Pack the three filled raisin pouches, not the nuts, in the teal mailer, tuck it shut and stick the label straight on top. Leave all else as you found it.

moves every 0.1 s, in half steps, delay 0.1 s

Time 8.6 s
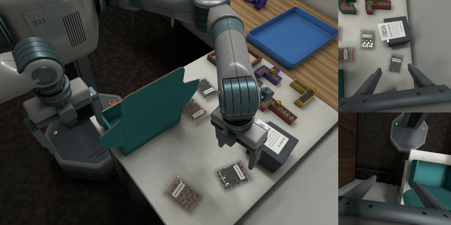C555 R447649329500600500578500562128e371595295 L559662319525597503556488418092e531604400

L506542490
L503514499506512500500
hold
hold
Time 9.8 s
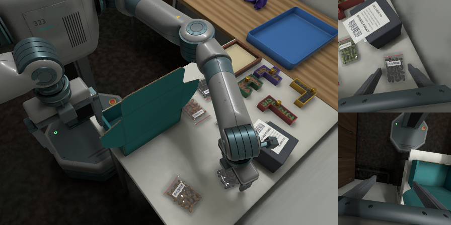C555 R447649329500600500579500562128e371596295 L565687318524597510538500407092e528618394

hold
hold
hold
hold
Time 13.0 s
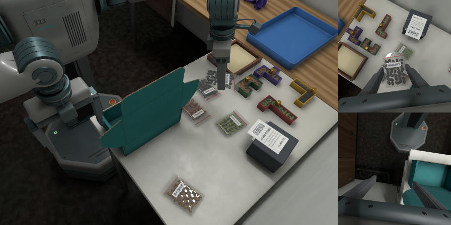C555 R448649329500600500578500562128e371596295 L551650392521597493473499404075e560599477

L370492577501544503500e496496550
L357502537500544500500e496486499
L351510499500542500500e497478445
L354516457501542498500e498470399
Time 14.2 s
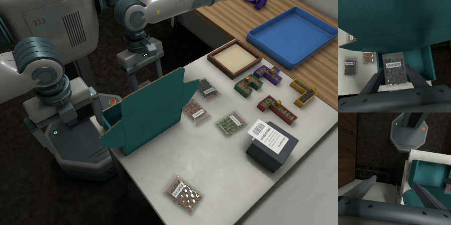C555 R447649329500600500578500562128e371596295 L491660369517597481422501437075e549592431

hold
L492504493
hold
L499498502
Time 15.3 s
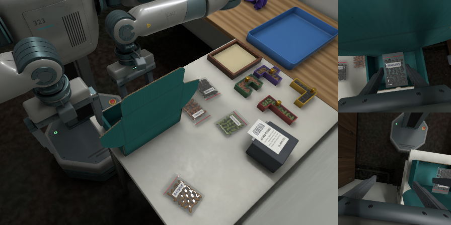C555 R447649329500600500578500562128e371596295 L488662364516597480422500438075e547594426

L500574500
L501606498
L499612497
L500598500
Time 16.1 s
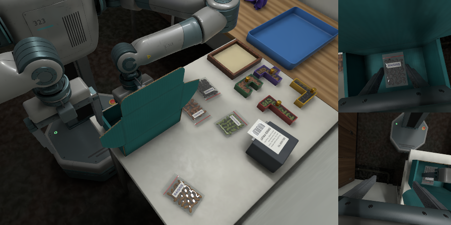C555 R447649329500600500578500562128e371596295 L488687363516597480422500438076e548610421

hold
hold
L499500502500502500517
hold
hold
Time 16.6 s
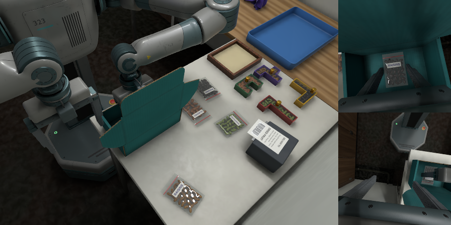C555 R447649329500600500578500562128e371596295 L488688364516597480421500438092e548610422

hold
L499474502
L499434502
L504396506
L512374513
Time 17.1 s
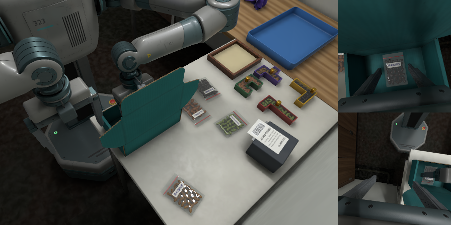C555 R447649329500600500578500562128e371596295 L489682363516597480421500438092e548604423

L535384533e517430568
L567414560500502500500e536456608
L596448584e553488647
L613470597500504500500e554512666
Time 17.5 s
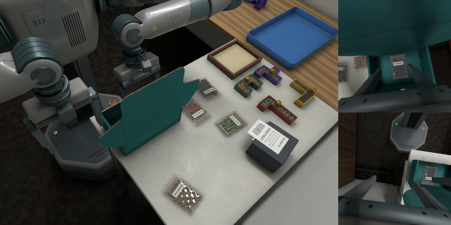C555 R447649329500600500578500562128e371596295 L496664370516597480421500439092e553595439

L619482599500506500500
L616488600500508500500
L614498599500508500500
L614510599501508498500
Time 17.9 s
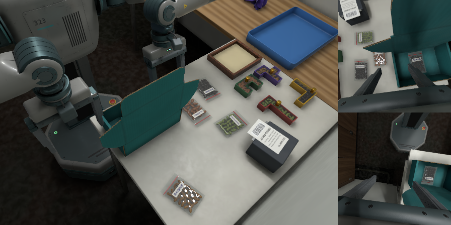C555 R447649329500600500578500562128e371596295 L516661386515597478419499442092e560601470

L614520599501506498500e497552666
L614526599501506498500e484550659
L607530590
L596536580501504498500
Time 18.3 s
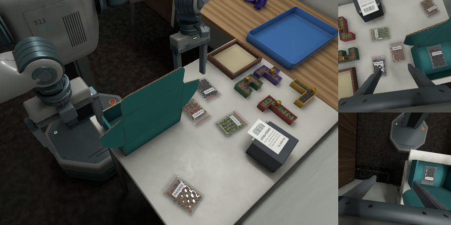C555 R447649329500600500578500562128e371596295 L536664403514596478416499445092e558610499

L572534558
L541522533
hold
hold
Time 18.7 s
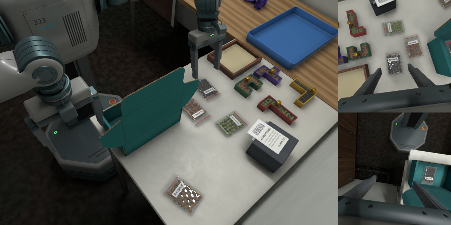C555 R448649329500600500578500562128e371596295 L548669412514596478415500447092e556615510

hold
hold
L497498501
L498502499
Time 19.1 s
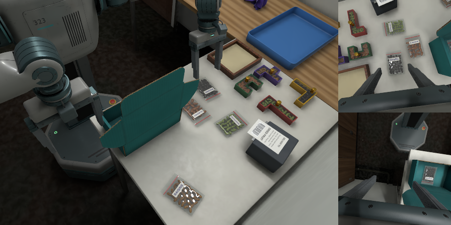C555 R448649329500600500578500562128e371596295 L548669412514596478416500446092e556615510

L503526493
L508554486
L509576482
L509580482
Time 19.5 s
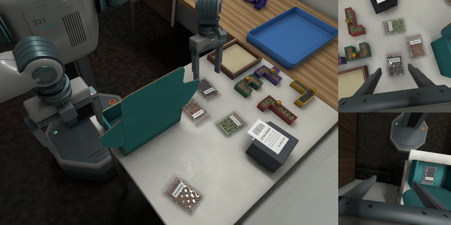C555 R447649329500600500578500562128e371596295 L549677410514597478416500446092e556617508

L508570486
L507554488
L503532493500500500500
hold
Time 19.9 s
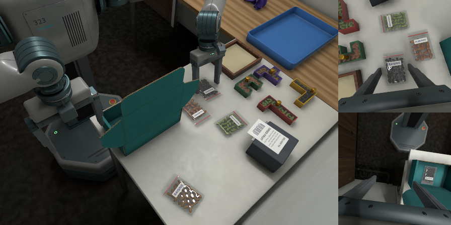C555 R448649329500600500578500562128e371596295 L551688408514597478416500446092e557620506

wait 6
L496496499
hold
hold
L497498501
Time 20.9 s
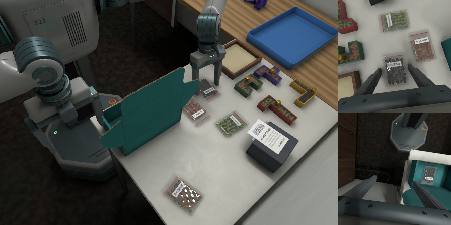C555 R448649329500600500578500562128e371596295 L551688408514597478416500446092e557620506

hold
L497498501500500500481
hold
hold
L497498501500500500497
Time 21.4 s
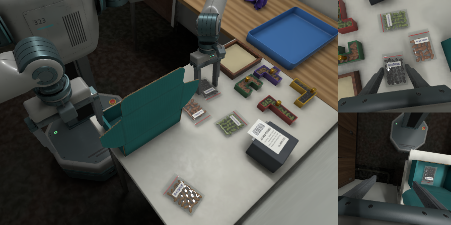C555 R448649329500600500578500562128e371596295 L551688408514597478416500446076e557620506

L497474501e500484500
L497434501
L482394495
L451376488500498500500
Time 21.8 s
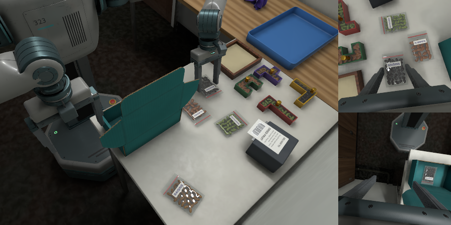C555 R448649329500600500578500562128e371596295 L550680408514597478416500446075e557617506

L419378477
L396388471501496498500
L381400463500496500500e511430399
L373412456500494500500e508420385
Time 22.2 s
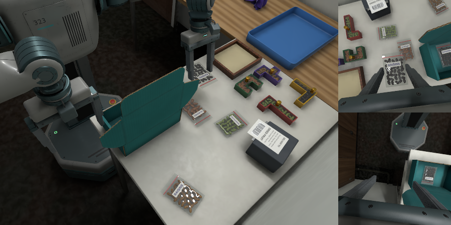C555 R448649329500600500579500562128e371596295 L535660403515596478417500445075e559607495

L370430444500494500500e501418363
L370452431502494501500e492420343
L372480415502494501500e485434327
L380502400501494503500e472448320
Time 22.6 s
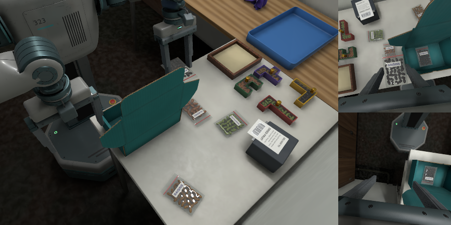C555 R447649329500600500578500562128e371596295 L513651392516597479419501442075e558593470

L387522393499494502500
L397534388
L408544392497496501500
L422552402
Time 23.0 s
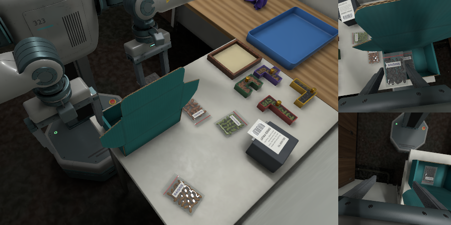C555 R447649329500600500578500562128e371596295 L495656373516597480421501439075e551589439

L444548429
L468530460498498499500
hold
hold
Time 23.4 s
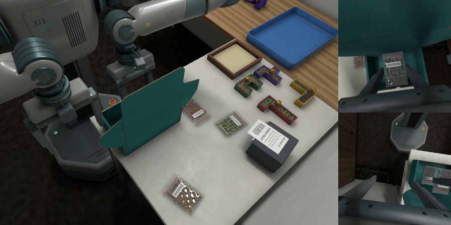C555 R447649329500600500578500562128e371596295 L488662364517597480422501438075e546592425

hold
hold
hold
hold
L501500503
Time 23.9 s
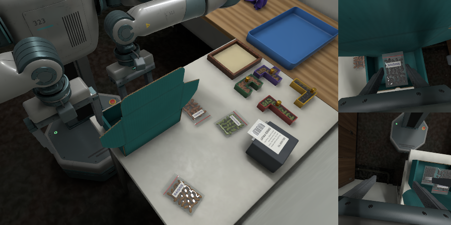C555 R447649329500600500578500562128e371596295 L488662364517596480422500438075e546592426

hold
hold
hold
L499532502
L499566502e510540491
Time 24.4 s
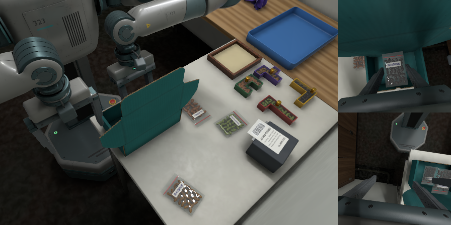C555 R447649329500600500578500562128e371596295 L488663364517596479422500438075e546592426

L499594504
L499594502
L499582502
L499564502
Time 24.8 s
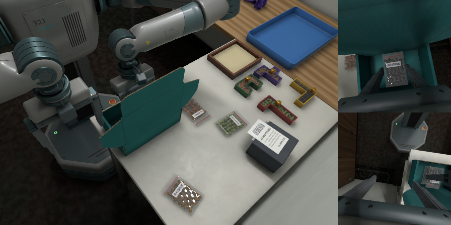C555 R447649329500600500578500562128e371596295 L488679364517597480422500438075e548602423

L499538504
hold
hold
hold
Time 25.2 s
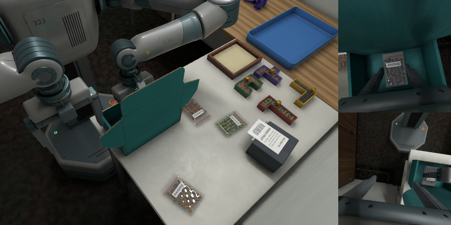C555 R447649329500600500578500562128e371596295 L488684364517596480422500438075e548606422

R487492461499498497464 L499500502500500500516
R480488417497496497500 L500492500
R493488378496494494500 L500456500
R525496368494492493500e485520494 L501414503
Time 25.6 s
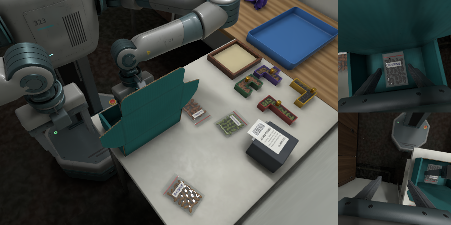C555 R445648318502600499577499564092e365598294 L488683364516597480422500438091e548605422

R571506382493490491500e533516498 L516388521501500503500
R610514403488488491500e574512503 L538390547503500503500
R639520427487486489500e604514508 L564414578507500505500
R652526445487486489500 L585442601510500508500
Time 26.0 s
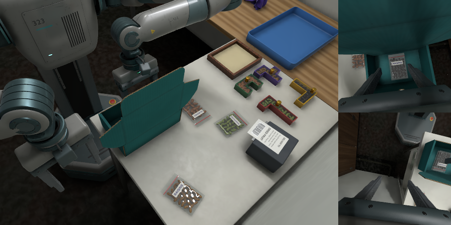C555 R460650299507600496573498569092e374600294 L493665370515597481422500438091e551594434

R656530461487488489500 L597464616514500509500
R659532475487488489500 L601474622515500512500e542520670
R660538497487488489500 L600478624515500512500
R655540514487488489500 L600478624517500513500
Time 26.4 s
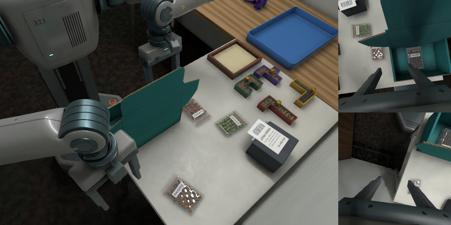C555 R487655293513599491567498574092e395603298 L511659390509599488422500438091e559596463

R648546539487488489500 L598480623517500511500
R638550559489488489500 L597480621515500510500
R617558568490490492500 L592482612514500508500e492532628
R593558565492492493500 L581484597510500506500e487526606
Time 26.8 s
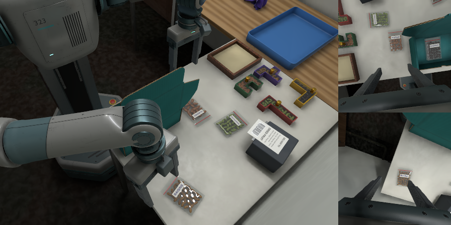C555 R511664301518597486562500578092e414608306 L528656410501600497421499438091e559603490

R558542546 L553490563
R526522523 L525494531
hold
R497500501 L498496499503498499500
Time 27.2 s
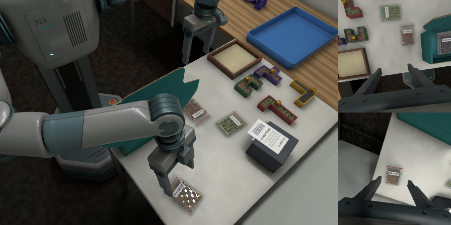C555 R519670306520597484561501579092e420611310 L535655418500600499421499438091e558605499

hold
hold
hold
hold
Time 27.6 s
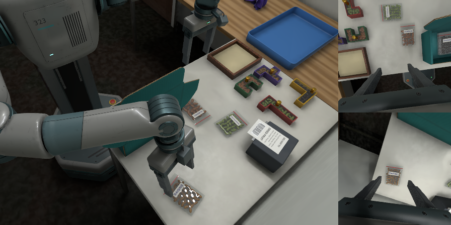C555 R519670307520597484561500580092e420611310 L535655419500600500422500438091e558605498

R496496500 L494498498
R494494500
hold
hold
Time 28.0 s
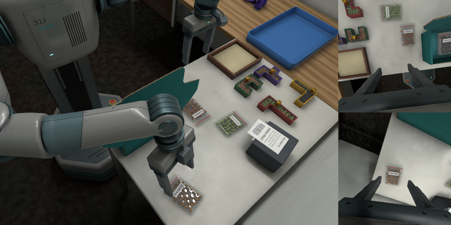C555 R518669307520597484561500580092e420610309 L535655418500600500422500438091e558605498

hold
R501528492
R506556485
R510580480
R513580482
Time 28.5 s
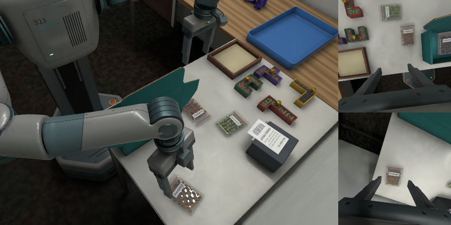C555 R519675305520597484561500580092e420615309 L535655418500600500422500438091e558605498

R511570487
R510556491
R504532495 L496496500
hold
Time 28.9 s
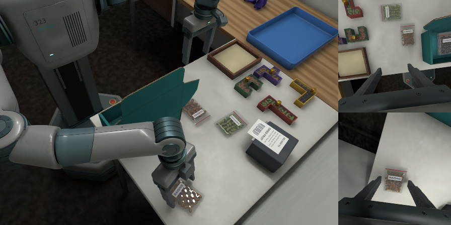C555 R521687303520597484561500580092e422621310 L535655418500600500422500438091e558605498

hold
hold
R498498499500500500481
hold
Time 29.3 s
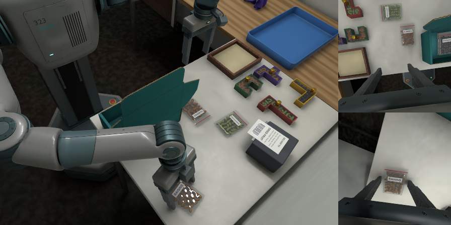C555 R522688302520597484561500580092e422621310 L535655418500600500422500438091e558605498

hold
hold
R496490500
R496456500500500500497
R490418498
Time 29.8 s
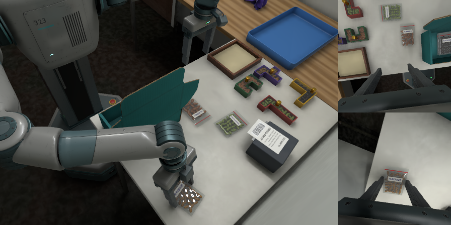C555 R522686302520597484561501580075e422620310 L535655418500600500422500438091e558605498

R456402492
R413412482500502500500
R374434476500504500500
R358446474501506498500
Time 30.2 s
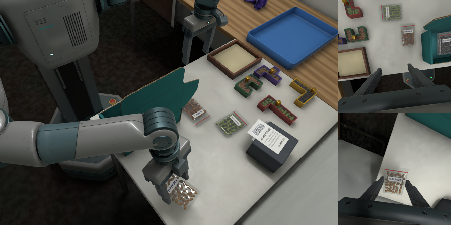C555 R510671300520596483561501579075e412612304 L535655418500600500422500438091e558605498

R351456480502506501500
R349458485502506501500
R348462493501506503500
R347462502501508503500
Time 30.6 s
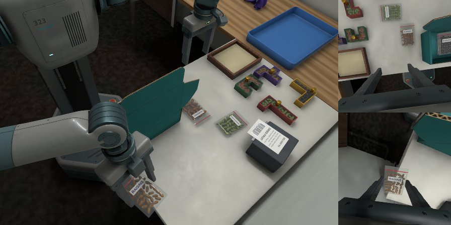C555 R486664297520596483564500577075e388608296 L535655418500600500422500438091e558605498

R349464513502508501500
R351466526502508501500e372480487
R354468545502508501500
R361468562501508503500
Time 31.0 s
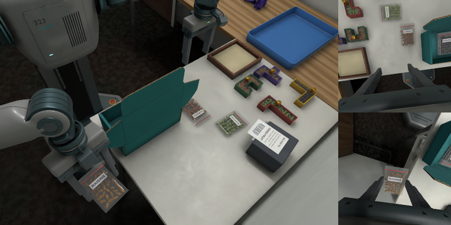C555 R461658300520596482568500574075e365605293 L535655418500600500422500438091e558605498

R375472585501508503500
R395476606501508503500
R429480625501508503500e489466506
R464486638501508503500
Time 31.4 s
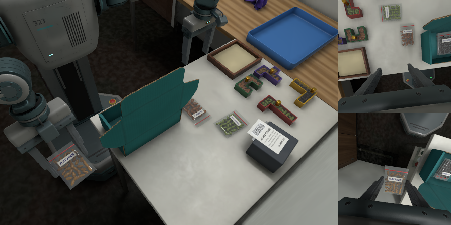C555 R442654316519596481571500570075e354601294 L534655418500600500422500438091e558605498

R508494640501508503500
R549502636
R581508623504506501500e663462526
R603512612502506501500
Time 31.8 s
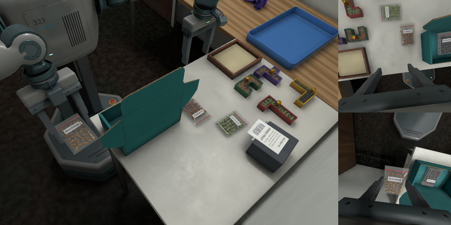C555 R448654339517596480574501567075e373593296 L535655418500600500422500438091e558605498

R615514597503508499500
R622516590501506498500
R626520578501506498500
R627524572501504498500e639508562
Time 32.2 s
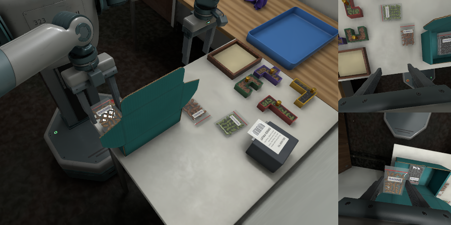C555 R468656355516597479577501564075e402591305 L535655418500600500422500438091e558605498

R618528560501504498500
R603530550
R565524531
R531512514
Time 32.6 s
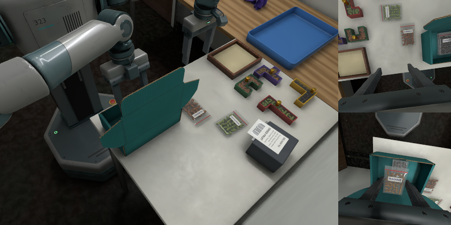C555 R487662364515597479578501562075e421593314 L535655418500600500422500438091e558605497

hold
R498498499501500498500
hold
R497504501
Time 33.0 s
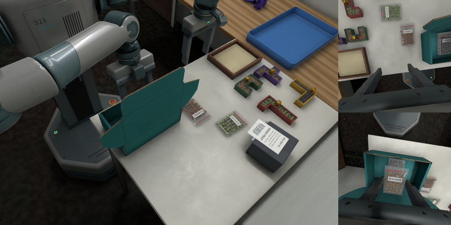C555 R488662364516597479578500562075e421594315 L535655418500600500422500438091e558605497

R497526501
R495554502
R493574502
R493580502
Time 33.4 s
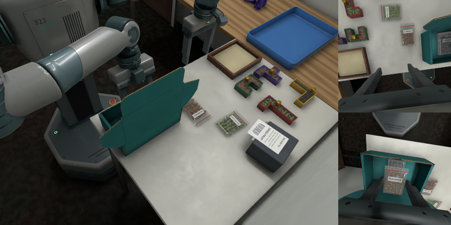C555 R488670365516597479578500562075e422598314 L535655418500600500422500438091e558605498

R495568502
R495552502 L497498501
R497530501
hold
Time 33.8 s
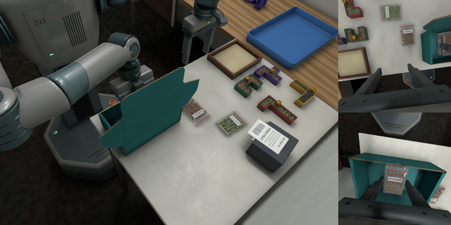C555 R487680365516597479578500562075e424605313 L535655418500600500422500438091e558605498

hold
hold
R497498501500500500516
hold
hold
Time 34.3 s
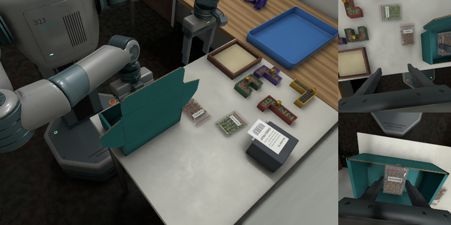C555 R487680365516597479578500562090e424605313 L535655418500600500422500438091e558605498

hold
R498490499
R498454499
R496412500502500501500
R486376510512500509500
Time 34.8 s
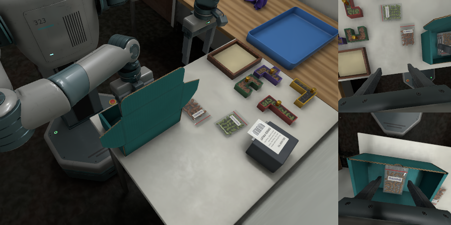C555 R487677364516597479578501562091e423602313 L535655418500600500422500438091e558605498

R472362522523500517500
R458366531531500525500
R452384535531500525500e480458501
R462424526523500517500e487472501
